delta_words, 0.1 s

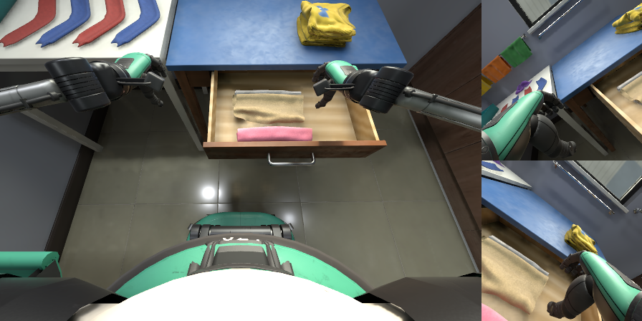R 230 406 374, -5 97 24, 0 -24 97, 67, tips 15 5 124, 21 88 125, 4 88 125, -13 88 122, -28 91 109. L -218 366 350, 5 97 25, 0 25 -97, 68, tips 15 -5 124, 21 -88 125, 4 -88 126, -13 -88 122, -27 -89 109. Base. Head 0 56. Camera 1178, 0 93 36, 100 0 0

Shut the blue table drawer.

R right 0 close 1t500500500i500501500m500500500r500500500l500500500 L left 35 up 4 near 4 tipaway 0 open 1t500500500i500500500m500500500r500500500l499499500 B500500500 E500499
